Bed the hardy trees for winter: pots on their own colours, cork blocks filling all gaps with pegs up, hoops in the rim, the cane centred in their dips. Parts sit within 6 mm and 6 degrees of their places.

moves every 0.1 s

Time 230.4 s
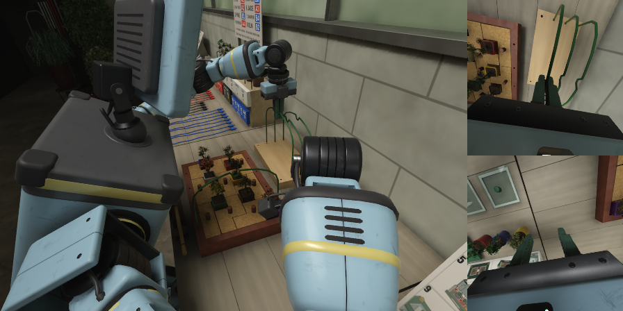C534 R531608321501600501471500596050e507577251 L534600453502600500597498525004e463567481

L495473494499495500500
L489471486499488500500
L482467478500482500500
L477464472500477500500e493476493
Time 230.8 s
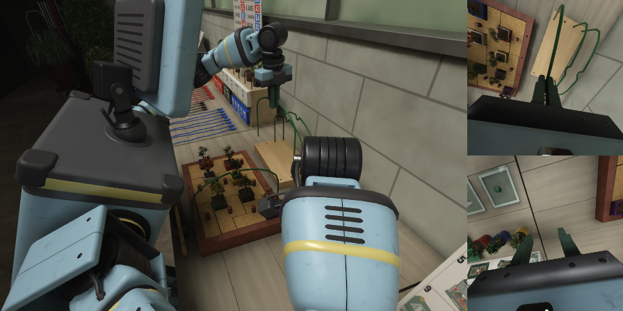C534 R531608321501600500471500596050e507577251 L528586446502600500589498545004e462561479

L475463470500475501500e493474490
L475464469500474501500e493474488
L475465468499473501500e493475487
L473469466499471501500e492476487
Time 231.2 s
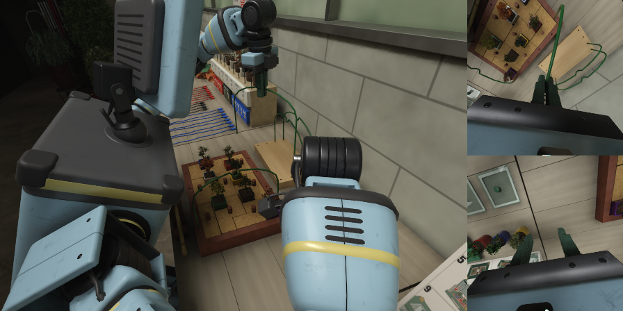C534 R531608321501600501471500596050e507577251 L516571432502600501564498576004e459549475

L470475464499469501500e491477488
L469488462499468501500e490481491
L469503461499467501500e490485494
L472520464499469501500e492491498
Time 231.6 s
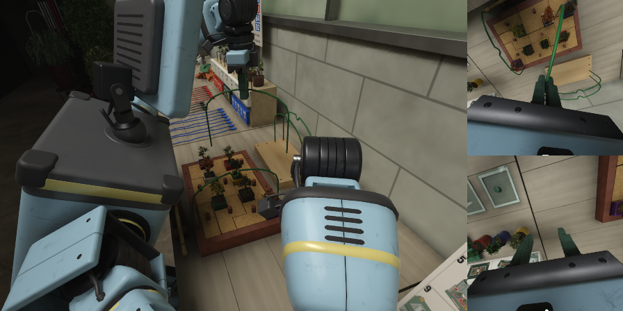C534 R531608321501600501471500596050e507577251 L503568416501600501522498598004e454541471

L475533468499473501500e499501503
L478541473499476501500e507511506
L481544476499479501500e513518506
L483543477499481500500e514517503
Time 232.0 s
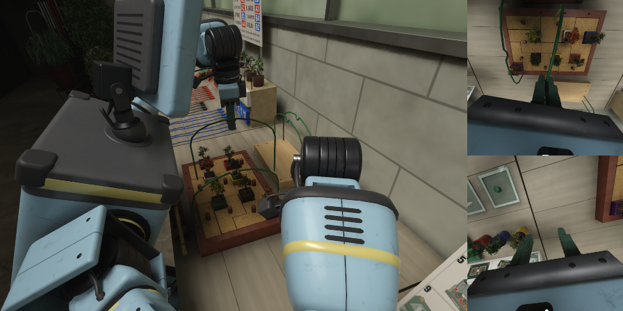C534 R531608321501600500471500596050e507577251 L493586405500600501487499599004e456544472

L485538479499483500500e515518501
L489527485499487500500e512514500
L493517492499492501500
L496507496
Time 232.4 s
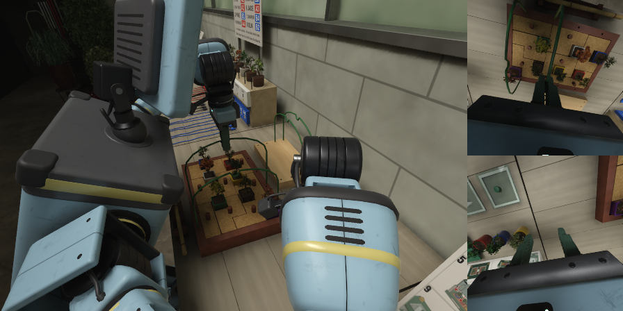C534 R531608321501600501471500596050e507577251 L488596400500600500471500596004e461549472

L499502499500499500500
L500500500
hold
hold
L500501500
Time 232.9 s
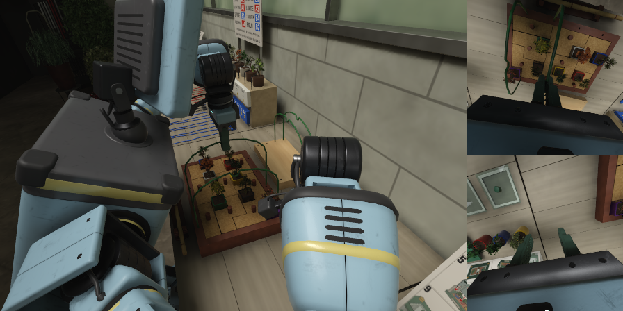C534 R531608321501600501471500596050e507577251 L488596399500600500470500596004e461549472

L500503501
L501504502
L501504502
L500505501
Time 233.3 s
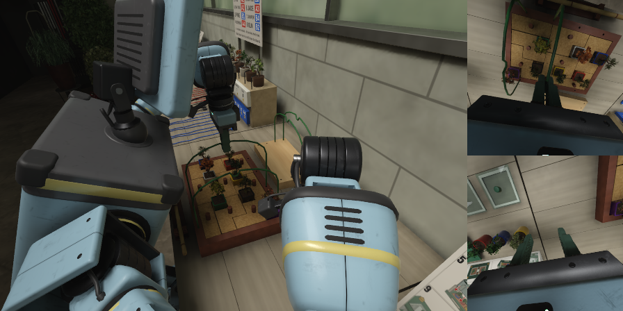C534 R531608321501600501471500596050e507577251 L488598400500600500470500596004e461550472

L500505500
L500505500
L500505500
L500505500
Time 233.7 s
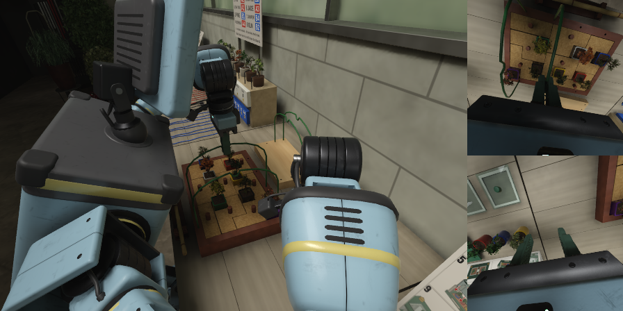C534 R531608321501600501471500596050e507577251 L488600400500600500470500596004e462551473

L500505500
L500505500
L500505500
L500505500
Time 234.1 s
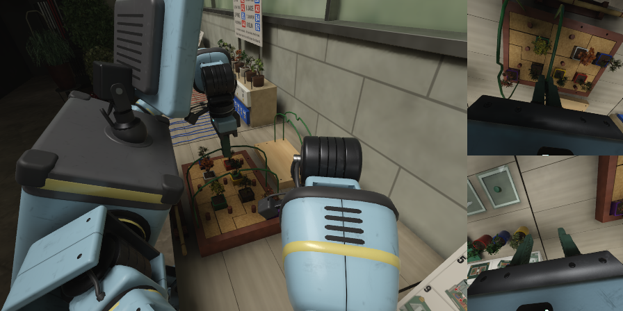C534 R531608321501600501471500596050e507577251 L488603400500600500470500596004e462552473

L500505500
L500505500
L500505500
L500505500
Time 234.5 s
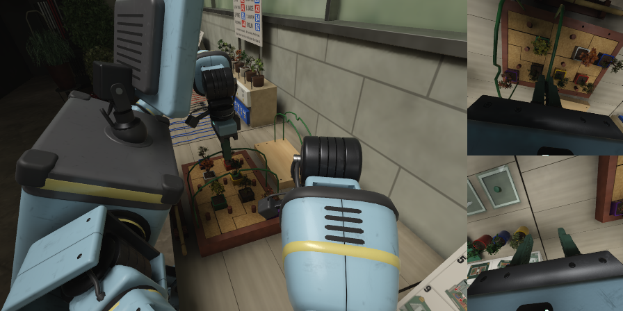C534 R531608321501600501471500596050e507577251 L488605400500600500471500596004e463553473

L500505500
L500506500
L500505500
L500504500
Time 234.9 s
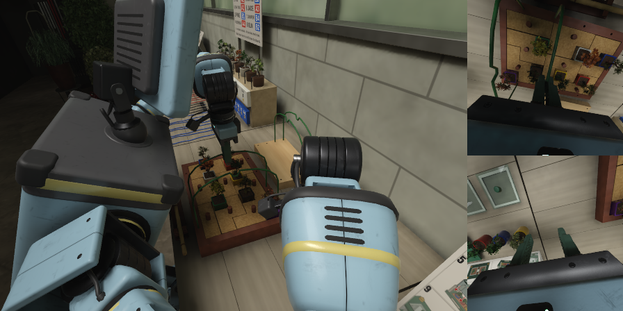C534 R531608321501600501471500596050e507577251 L488607400500600500470500596004e463554473

L500504500
hold
L500501500500500500515
L500500500
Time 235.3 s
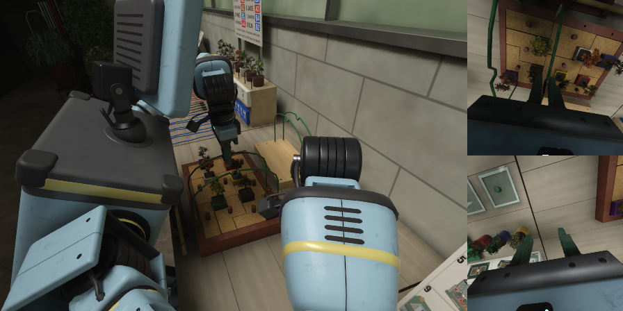C534 R531608321501600501471500596050e507577251 L488608400501600500470500596012e464554473

hold
hold
hold
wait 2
L500495500
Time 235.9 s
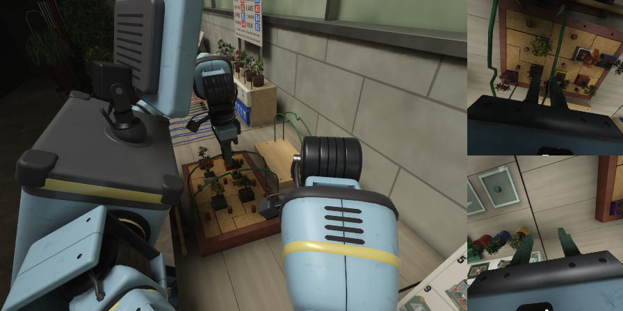C534 R531608321501600501471500596050e507577251 L488608400500600500470500596019e464554473

L500488500
L501479501
L503473504500497500500
L514479516500487500500
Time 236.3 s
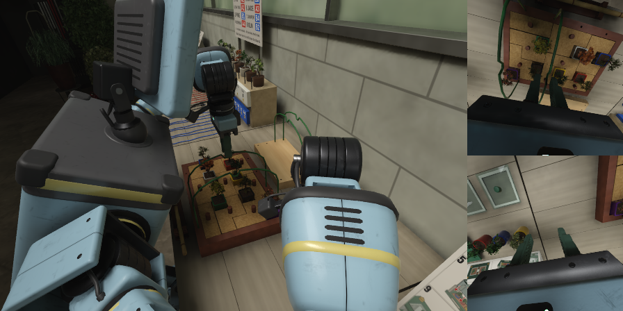C534 R531608321501600501471500596050e507577251 L489600401501600500469500595019e462551473

L527490529499478500500
L533497536499473500500e490502512
L534499537500472500500e491501510
L534499536500472499500e494502507
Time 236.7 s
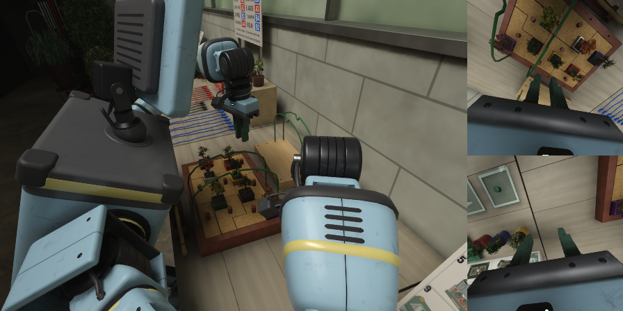C534 R531608321501600500471500596050e507577251 L502597414500600500436500577019e458552478

L534499536500472499500
L534499537500472499500
L534500537500471500500
L534500537500471499500
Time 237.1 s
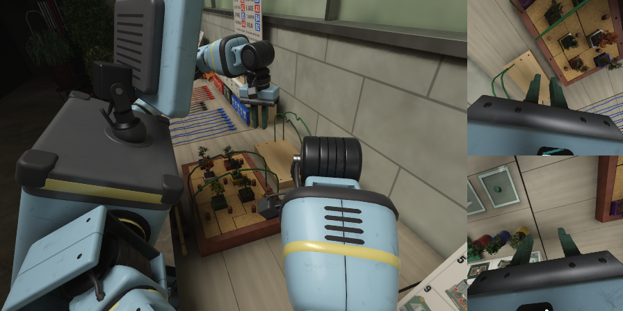C534 R531608321501600501471500596050e507577251 L517597430501600500410501543019e458554479

L534500537500472499500e505501496
L534499537500472499500e508500493
L534499536500472499500e511501490
L531500533500474499500
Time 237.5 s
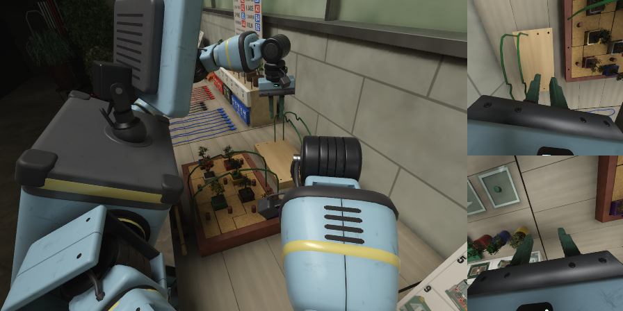C534 R531608321501600501471500596050e507577251 L531596444502600500400502507019e461555477

L527500529501478499500
L520500520501484499500
L512501512500490500500
L505500505
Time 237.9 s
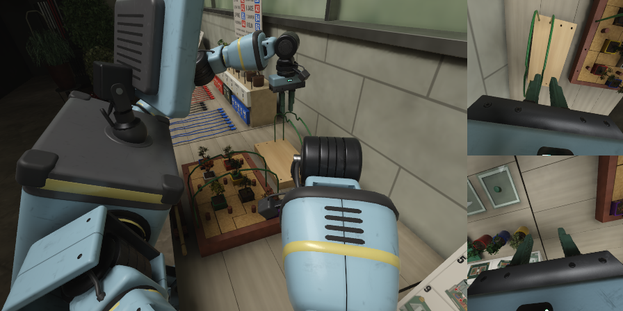C534 R531608321501600500471500596050e507577251 L541596455502600501403502476019e466557472

hold
L500500500501500499500
hold
hold
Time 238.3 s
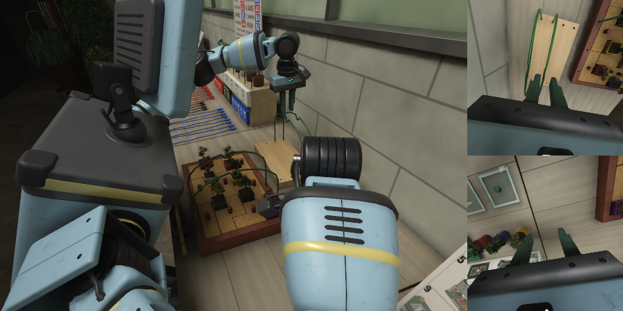C534 R531608321501600501471500596050e507577251 L542596456503600501403503475019e466557472

L502504500500500501500
L503510500499500502500
L504516500
L503519501500500501500
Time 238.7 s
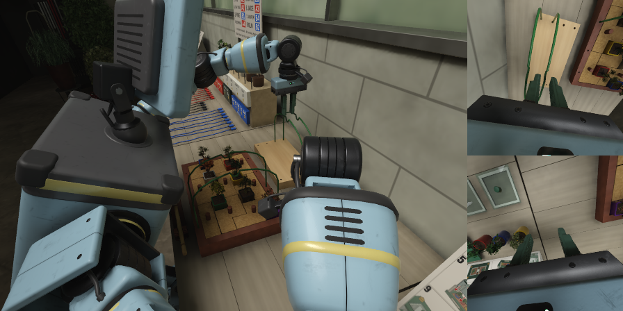C534 R531608321501600501471500596050e507577251 L543600456501600501403501475019e468559472

L502519501
L501518500
L500515500
L500511500e499501502
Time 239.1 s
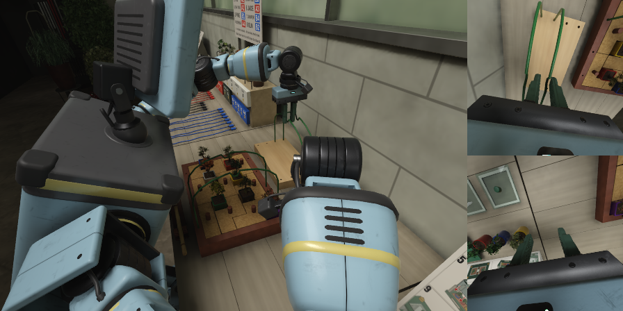C534 R531608321501600501471500596050e507577251 L543607456501600501403501475019e468562474

L500506500
L500502499
hold
L500500500500500500481
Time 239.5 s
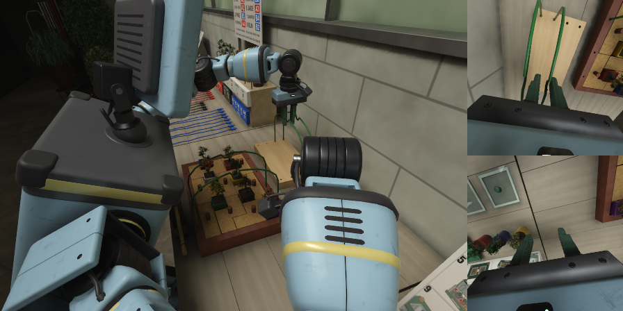C534 R531608321501600501471500596050e507577251 L543609456501600501403501475019e468562474

hold
hold
hold
hold
hold
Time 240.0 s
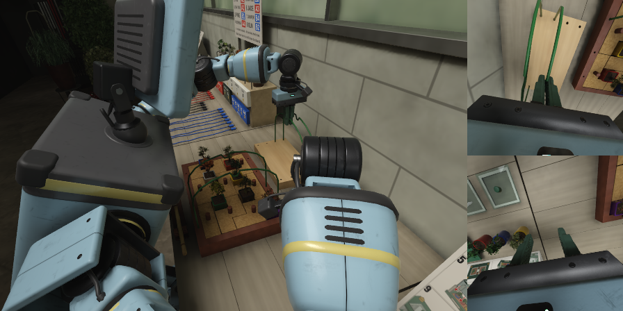C534 R531608321501600501471500596050e507577251 L543609456501600501403501475004e468562474

hold
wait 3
L500493500
L500486500
L500478499
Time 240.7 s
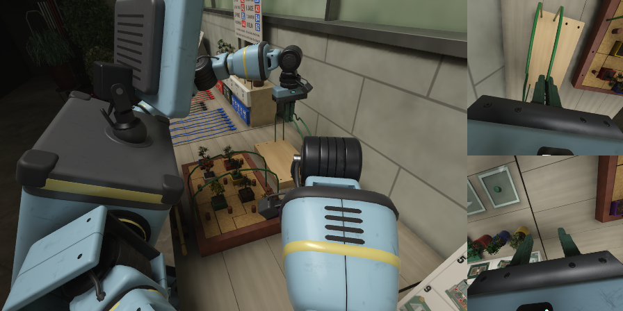C534 R531608321501600500471500596050e507577251 L543605456501600501403501475004e468561473

L499474499
L496473498500502500500
L492473495500506500500
L481472489500514500500
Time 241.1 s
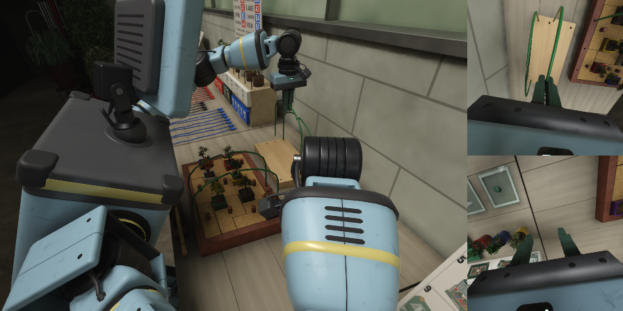C534 R531608321501600501471500596050e507577251 L541594454501600501402501482004e467557471

L470471483500521501500e481482509
L464469479500524500500e478481510
L461469477500526500500e478484510
L460471476500528501500e480487509
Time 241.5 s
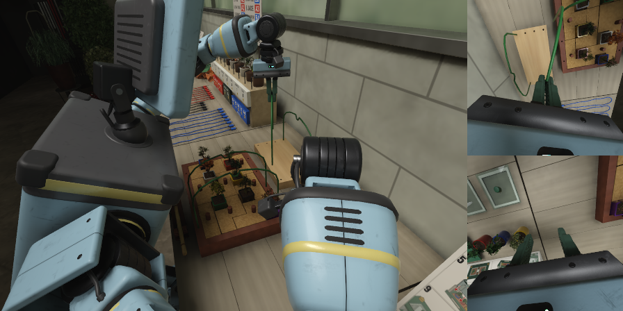C534 R531608321501600501471500596050e507577251 L525581445501600501402501519004e458549475

L459473476499528501500e481488508
L457480475499528501500e481491509
L455489473500528501500
L455503473500529500500
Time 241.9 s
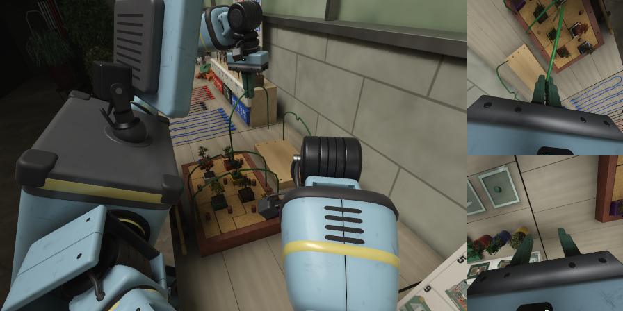C534 R531608321501600501471500596050e507577251 L506574434501600501418500558004e450545480

L457517475500529500500
L461529477500529501500
L465536479500528501500e495513513
L469538481500526501500e497513511
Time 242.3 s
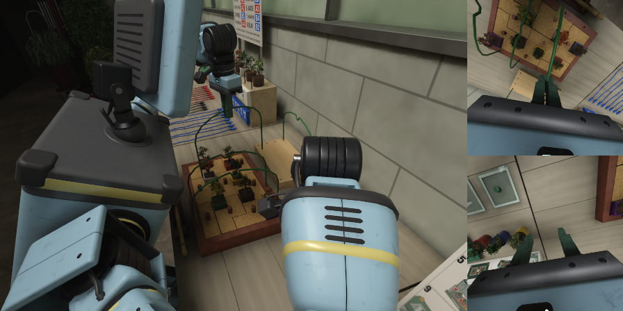C534 R531608321501600501471500596050e507577251 L489586425501600501450500586004e446550486

L473534483499523501500e500513508
L480526488499517501500
L488516493500510501500
L494507496500505500500
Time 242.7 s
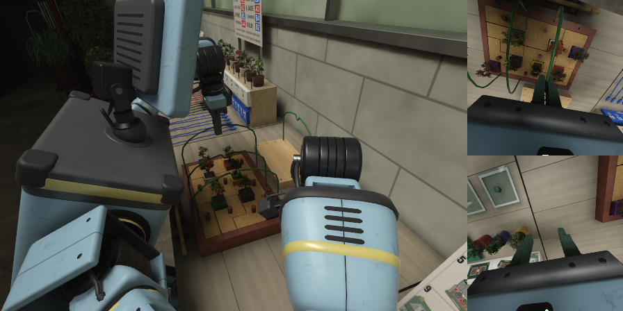C534 R531608321501600501471500596050e507577251 L482596421500600501470499595004e446554489

hold
L500500500
hold
hold
L500501500
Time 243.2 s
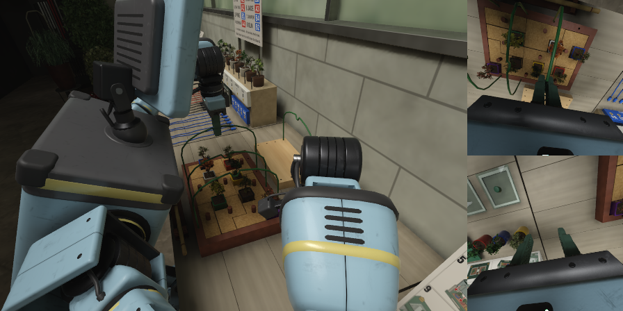C534 R531608321501600501471500596050e507577251 L481596421500600500471500596004e446555489

L499503500
L499504501
L499505502
L499505501
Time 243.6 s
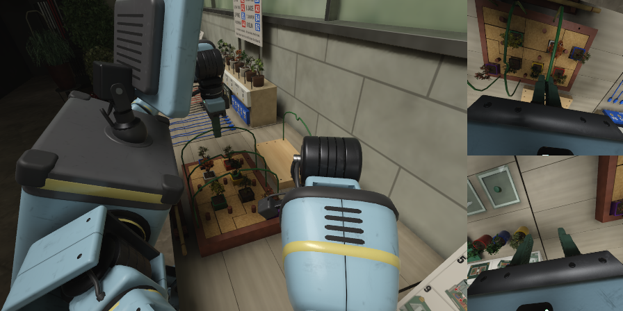C534 R531608321501600501471500596050e507577251 L481598421500600500471500596004e446555489

L500505500
L500505500
L500505500
L500505500
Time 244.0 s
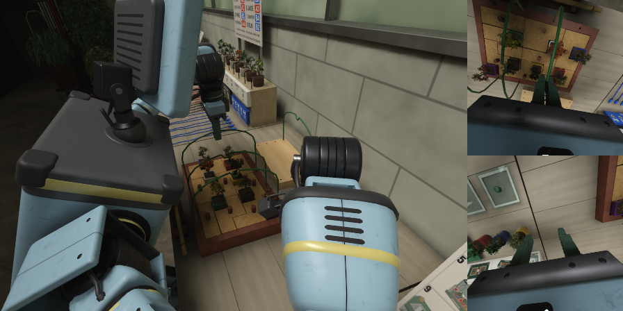C534 R531608321501600501471500596050e507577251 L481600421500600500471500596004e447556490

L500505500
L500505500
L500505500
L500505500
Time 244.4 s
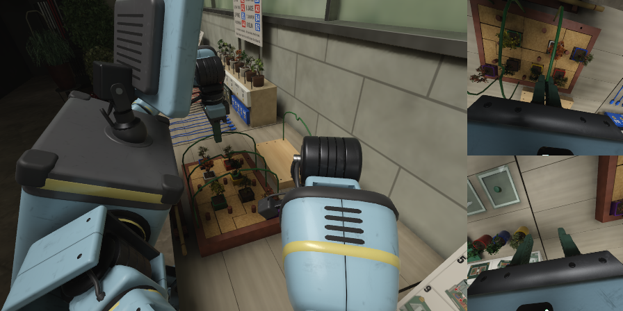C534 R531608321501600501471500596050e507577251 L481602421500600500471500596004e447557490

L500505500
L500505500
L500505500
L500505500
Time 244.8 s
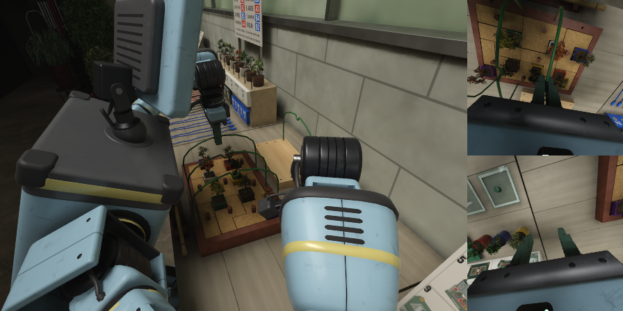C534 R531608321501600501471500596050e507577251 L481604421500600500471500596004e447559491

L500505500
L500505500
L500505500
L500505500
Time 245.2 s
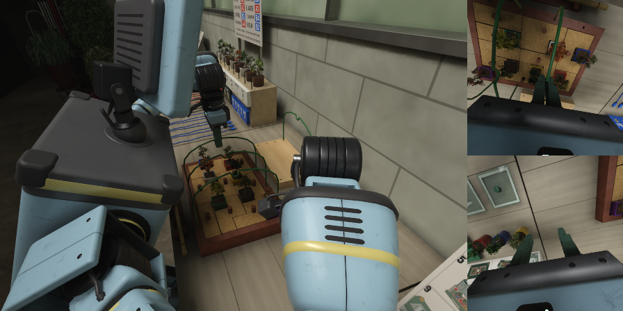C534 R531608321501600501471500596050e507577251 L481607421500600500471500596004e447560491

L500504500
hold
L500500500500500500515
hold
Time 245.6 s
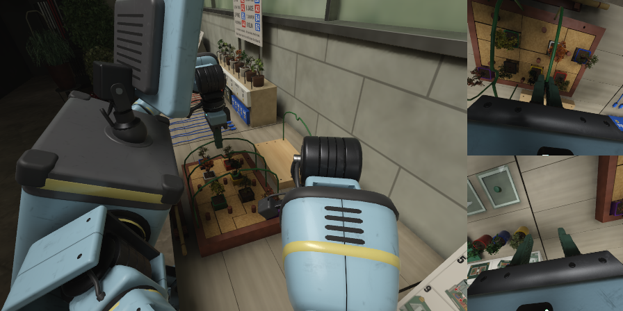C534 R531608321501600501471500596050e507577251 L481608421500600500471500596014e448560491

hold
hold
hold
hold
L500494500
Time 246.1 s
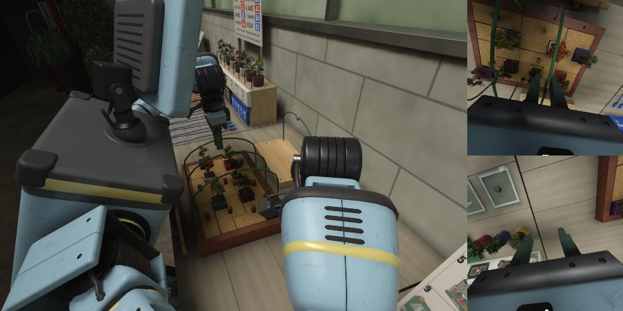C534 R531608321501600501471500596050e507577251 L481607421500600500471500596019e448560491

L500487500
L501478501500501500500
L505473503500504500500
L520480512500514500500
